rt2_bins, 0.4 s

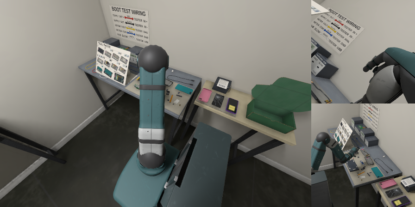R 362 -525 1001, 36 -66 -65, 31 -58 76, 56, tips 15 -2 125, 15 95 126, 6 44 73. Base. Head -59 50. Camera -20 107 1540, 33 -55 -77, -86 -51 0

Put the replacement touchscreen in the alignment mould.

0 131 129 124 127 128 129 98 128 128 128 128 128 128 128 128 128 128 128 128 128 128
